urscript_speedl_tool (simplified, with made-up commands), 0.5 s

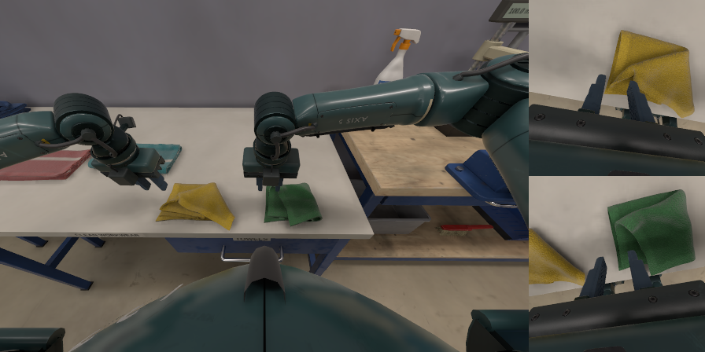R 12 337 294, -2 98 20, 100 2 -1, 32. L -281 339 298, -1 98 21, 100 1 -2, 33. Base. Head 0 46. Camera 1255, 0 72 70, 100 0 0

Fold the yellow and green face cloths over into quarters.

right: speedl(in_tool([-0.005, 0.025, -0.017, -0.03, 0.04, -0.02]), a=5)
right: rq_move(180)
left: speedl(in_tool([-0.004, 0.009, -0.018, -0.03, 0.05, -0.01]), a=5)
left: rq_move(179)
set_base([0.000, 0.000, 0.000])
set_head([0.00, 0.00])
